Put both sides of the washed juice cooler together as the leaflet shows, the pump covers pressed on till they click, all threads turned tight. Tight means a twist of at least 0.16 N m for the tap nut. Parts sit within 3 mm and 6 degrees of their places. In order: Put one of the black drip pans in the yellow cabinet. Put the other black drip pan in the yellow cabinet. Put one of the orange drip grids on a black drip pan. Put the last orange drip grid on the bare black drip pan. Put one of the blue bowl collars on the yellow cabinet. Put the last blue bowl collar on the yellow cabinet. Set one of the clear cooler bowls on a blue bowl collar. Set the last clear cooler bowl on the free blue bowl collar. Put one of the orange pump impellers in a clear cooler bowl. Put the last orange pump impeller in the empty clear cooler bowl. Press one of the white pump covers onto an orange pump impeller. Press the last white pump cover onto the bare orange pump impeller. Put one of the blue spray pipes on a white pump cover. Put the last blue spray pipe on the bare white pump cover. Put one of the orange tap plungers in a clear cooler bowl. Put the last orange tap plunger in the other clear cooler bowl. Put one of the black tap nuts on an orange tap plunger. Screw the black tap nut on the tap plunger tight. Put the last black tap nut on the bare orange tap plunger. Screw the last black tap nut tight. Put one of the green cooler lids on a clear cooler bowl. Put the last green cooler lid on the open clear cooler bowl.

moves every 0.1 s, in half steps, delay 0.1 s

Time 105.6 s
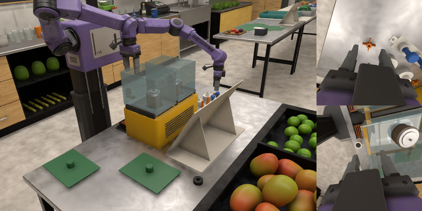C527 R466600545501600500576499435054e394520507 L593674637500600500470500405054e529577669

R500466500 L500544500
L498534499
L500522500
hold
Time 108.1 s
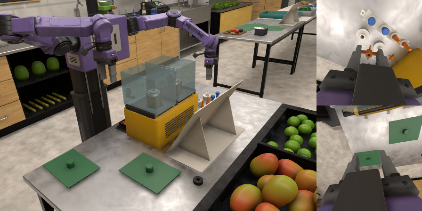C527 R442599498501600500576499435054e358541496 L572639613501600500468500405039e526561680

R445558371 L433388424
R444560372 L433390424502504501500
R444562372 L433390424
R442564374 L432392423500504500500
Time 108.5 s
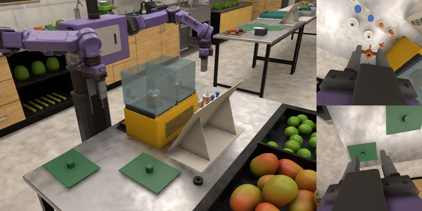C527 R433608478501600500576500435054e351551495 L562622601501600500466500406039e527554677

R442564374 L429392423
R442564374 L428396422502504501500e499446452
R442566374 L423398421e497444445
R442566374 L423402418500504503500e496446441
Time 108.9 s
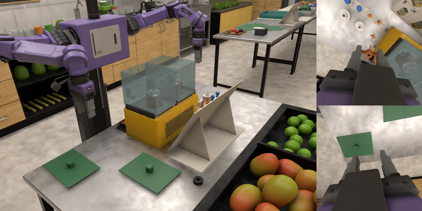C527 R424618459500600501576500435054e349555495 L551606589501600500464500407039e527546670

R442568374 L420408415e492444435
R444570375 L417416413499504502500e488444429
R444572378 L414432407500504500500e484446420
R446576379 L409452400500504500500e484454412
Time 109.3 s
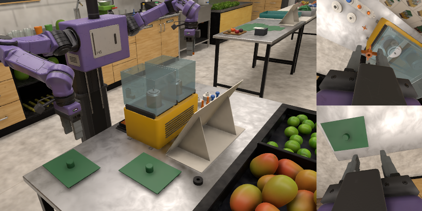C527 R415629440500600501576500435054e353557493 L538592576500600500463500407039e525537659

R449578387 L409480400e483466409
R457578402 L418510408e488482416
R467574424 L430540421499502502500e493500425
R479564450 L444574439e503520439
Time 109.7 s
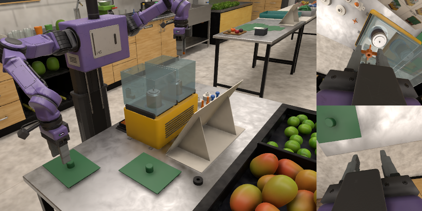C527 R408641425500600501576500435054e362560490 L524591561500600501462501408039e522533645

R488550471 L460596455e509534450
R496530486 L472606471e513540464
L485600484498502499500e514540475
L491584492
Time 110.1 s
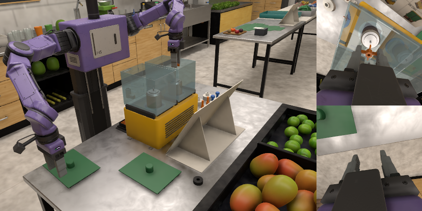C527 R406648421500600500576500435054e366563489 L519606555500600501461501408039e524538638

L497562497
L500536500
hold
hold
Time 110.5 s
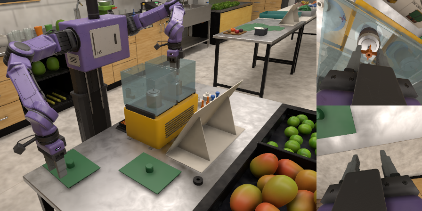C527 R406648421500600500576500435054e366563489 L518614555500600500460500408039e525541637

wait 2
R500500500 L499500502
hold
L497502503499500502500
L499506502
L499510502
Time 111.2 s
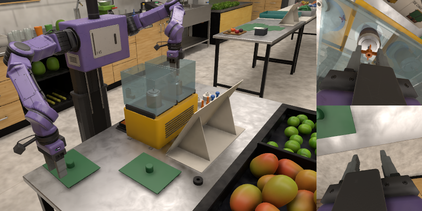C527 R406648421500600500576499435054e366563489 L518614555500600500460500408039e525541637

L500512500
L500514500
L500514500
L502514501
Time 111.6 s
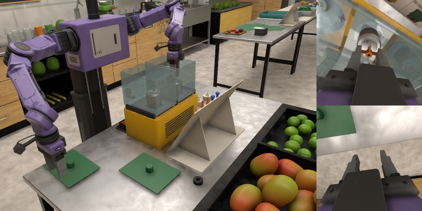C527 R406648421500600500576499435054e366563489 L518616555500600500460500408039e525542637

L500514503
L500514503
L500514500
L500514500
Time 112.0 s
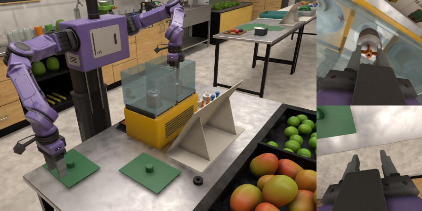C527 R406648421500600500576499435054e366563489 L518618555500600499460499408039e525543637

L500512500
L500510500
hold
hold
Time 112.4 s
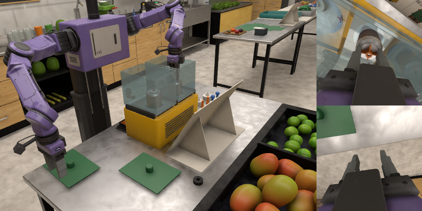C527 R406648421500600500576499435054e366563489 L518620555500600500460500408039e525543636

hold
L500500500
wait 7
L500500500500500500515
hold
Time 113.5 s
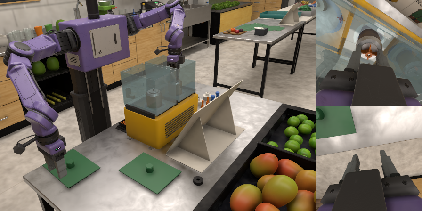C527 R406648421500600500576499435054e366563489 L518620555500600500460500408047e525543636

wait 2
L500498500
L500486500
L499468502
L499438502
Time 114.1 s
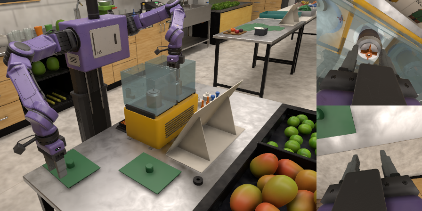C527 R406648421500600500576500435054e366563489 L518619555500600500460500408054e525542636

L499410502e487462512
L500388500e482456511
L502378501e480454511
L506386508e481456516
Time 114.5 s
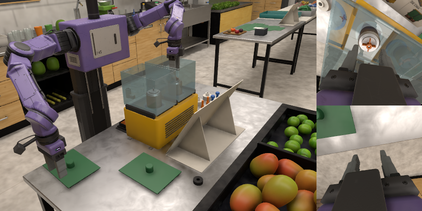C527 R406648421500600500576500435054e366563489 L518605555500600499460499408054e523536639

L513402519e486464522
L527424542502502501500e495476543
L544442565502504501500e502488562
L560466589500506500500e509504584
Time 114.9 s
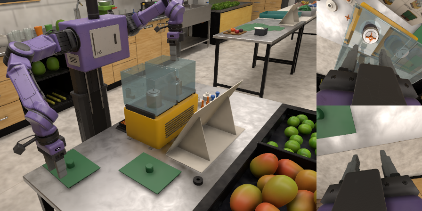C527 R406648421500600500576500435054e366563489 L521590559500600499460499408054e521531644

L572488607500508500500e514520597
L575516612500510500500e516536604
L572540610503512500500e516548598
L559568593503512500500
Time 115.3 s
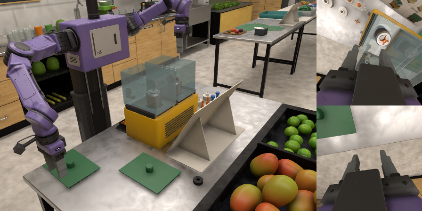C527 R406648421500600500576499435054e366563489 L532588574500600499456499410054e524536660

L547590575503512500500
L530612555503510500500
L517628538500510500500e514562533
L503640527500512500500e514562523
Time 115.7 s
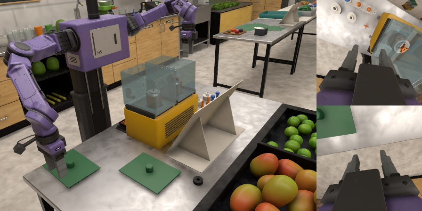C527 R406648421500600500576500435054e366563489 L539602585500600500451500413054e526544669

L497646519500512500500e515562510
L494646513500512500500e514556499
L492646509498512499500e513554490
L492646506498512499500e513554485
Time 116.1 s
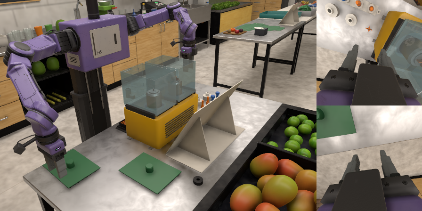C527 R406648421500600500576499435054e366563489 L539625588499600501445500416054e529553669

L492646506498512499500e513554479
L493646505498512499500e512558474
L495644503498510499500
L496634502498508499500
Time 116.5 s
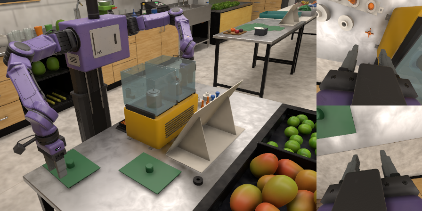C527 R406648421500600500576499435054e366563489 L538647589500600501440500420054e530562666

L497618500498506499500
L500594500
L500570500e502536483
L500544500e501526490
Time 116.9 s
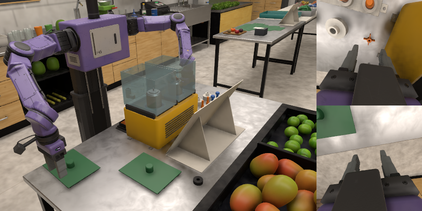C527 R406648421500600500576499435054e366563489 L538666589500600501437500422054e531568661

Le500516497
hold
hold
hold
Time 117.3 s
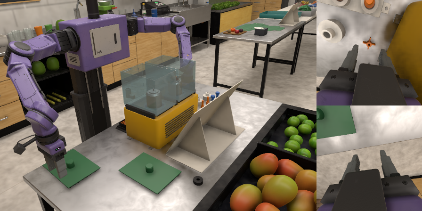C527 R406648421500600500576499435054e366563489 L538670589500600500437500422054e531570660

L500510500
L502522501
L502540501499502502500
L502552501
L500552500
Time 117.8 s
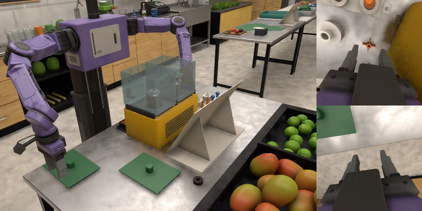C527 R406648421500600500576499435054e366563489 L538673590500600500437500422054e531572659

L500546500
L500536500
L500528500
L500518500
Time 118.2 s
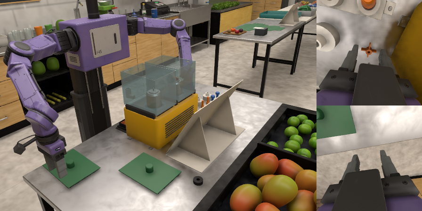C527 R406648421500600500576499435054e366563489 L538681589499600500437499423054e531575656

hold
L500504500
hold
hold
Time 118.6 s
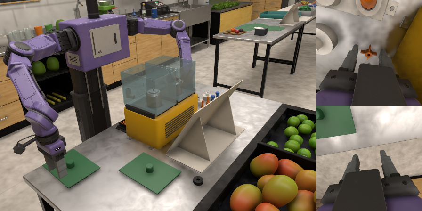C527 R406648421500600500576499435054e366563489 L538682589500600499437499423054e531576655

L500500500500500500460
L500500500500500500460
L500500500500500500461
hold
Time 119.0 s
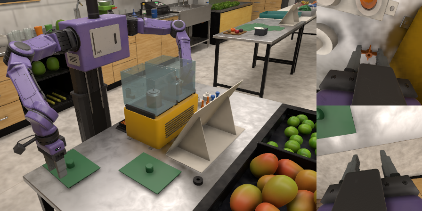C527 R406648421500600500576499435054e366563489 L538682589500600499437499423039e531576655

L500496500
L500482500
L500462500e501484517
L500430500e501470530
L500402500e500458537
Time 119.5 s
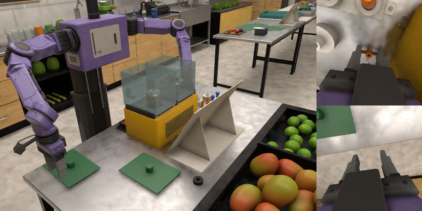C527 R406648421500600500576500435054e366563489 L538678589500600499437499423039e531574657

L500376500502502501500e499448541
L500362500502504501500
L498354499503506500500
L498352499503508500500
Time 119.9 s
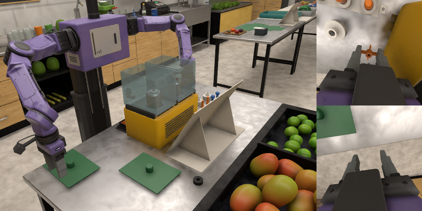C527 R406648421500600500576500435054e366563489 L538658589500600499435499424039e531565664

L498350499502508501500e488446535
L498350499502508501500e488454529
L497350497502510501500
L498350496502510501500
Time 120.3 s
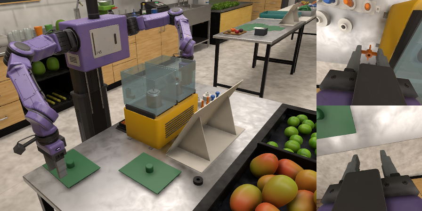C527 R406648421500600500576500435054e366563489 L538635589500600500432500426039e529557670

L497350495500510500500
L497350492500510500500e486446504
L492350485502510501500e487446494
L487354478502510501500e489444480
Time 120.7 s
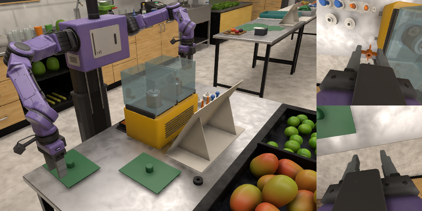C527 R406648421500600500576500435054e366563489 L537612588500600499428499430039e527549671

L476366461502510501500e489440461
L462384443501510498500e489438446
L445408420501510498500e490440423
L432430404500510500500e488444407
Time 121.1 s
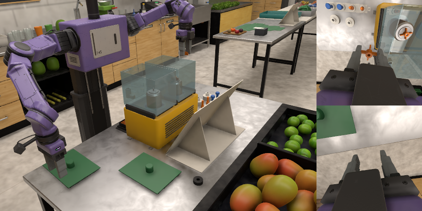C527 R406648421500600499576499435054e366563489 L532592580500600500425500434039e525539664

L421454390500508500500e485454395
L416470383500508500500e482464386
L413482380500510500500e477472383
L412490379499510502500e473480381
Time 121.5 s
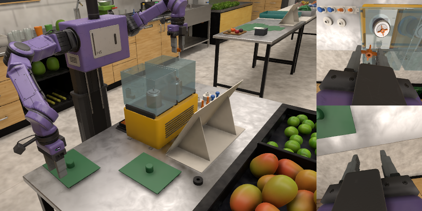C527 R406648421500600500576499435054e366563489 L520586563500600501422501438039e522532646

L412498379497510500500e466486381
L412504379497510500500e460494381
L413514380497510500500e454504379
L413522380497510500500e450514380
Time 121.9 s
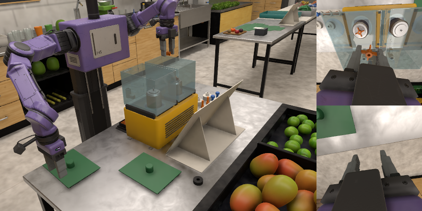C527 R406648421500600499576499435054e366563489 L506586545500600501418501442039e516531627

L421536387497508500500e449524387
L430552397497508500500e453534399
L446574419e466544417
L460594439497504500500e478552436
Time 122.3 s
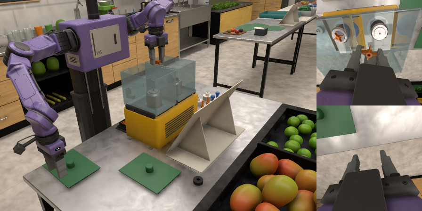C527 R406648421500600500576499435054e366563489 L494593528500600501416500446039e508535611

L476604461e493554457
L487604478498502499500
L495590490
L498570496
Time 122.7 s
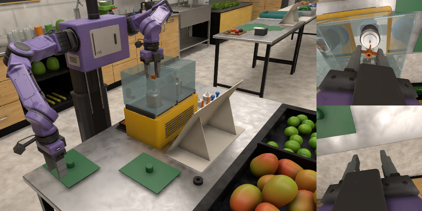C527 R406648421500600500576499435054e366563489 L491608523500600501415501447039e507543605

L498542499
L500522500
hold
hold
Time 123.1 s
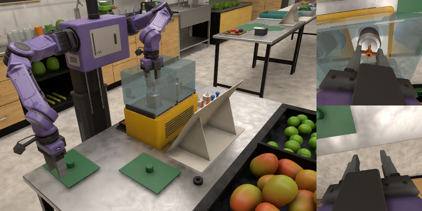C527 R406648421500600500576499435054e366563489 L491614523501600500415501447039e507545604

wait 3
L499500502499500502500
L499502502
L499506502
L500510500
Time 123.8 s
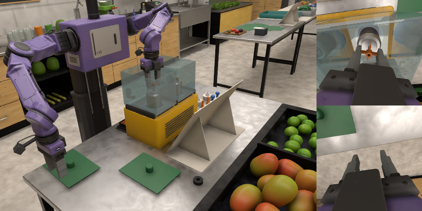C527 R406648421500600500576499435054e366563489 L490614523500600500415500447039e507545604

L502512501
L500514500
L500514500
L500514500
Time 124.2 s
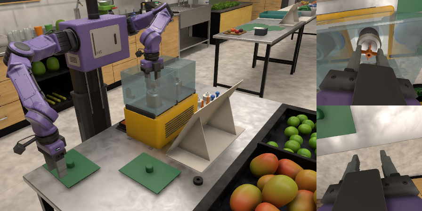C527 R406648421500600500576499435054e366563489 L490616523500600500415500447039e507546604

L500512500
L502512501
L500512503e504510498
L500514503e505514497
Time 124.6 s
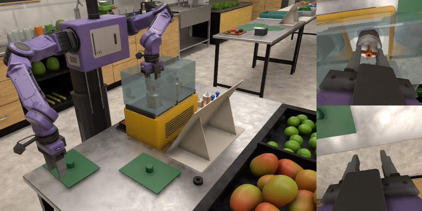C527 R406648421500600500576499435054e366563489 L490618523500600500415500447039e508547604

L500514500
L500512500
hold
hold
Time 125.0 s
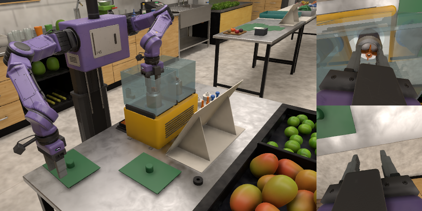C527 R406648421500600500576499435054e366563489 L491620523500600500415500447039e508548603

hold
L500500500
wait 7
L500500500500500500513
hold
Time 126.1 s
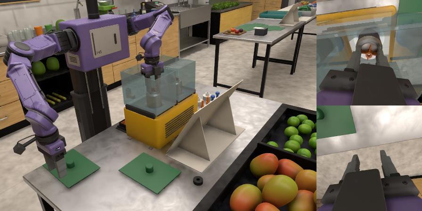C527 R406648421500600500576499435054e366563489 L490620523500600500415500447039e508548604

hold
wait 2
L500490500
L499474502
L499444502
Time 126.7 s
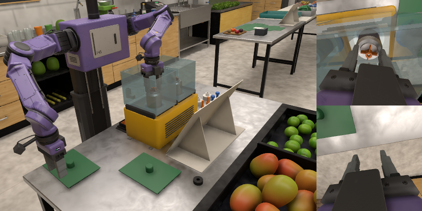C527 R406648421500600500576499435054e366563489 L490619523500600500415500447052e508547604

L500412503e494462510
L502390501e488454511
L502378501e484452510
L505386507e485452514
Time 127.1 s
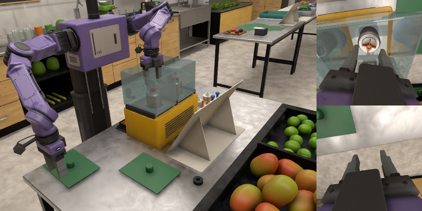C527 R406648421500600500576500435054e366563489 L491606523500600500415500447052e507541605

L511402515e494458519
L528422535e513464537
L548438560e531468561
L569454586e547472586
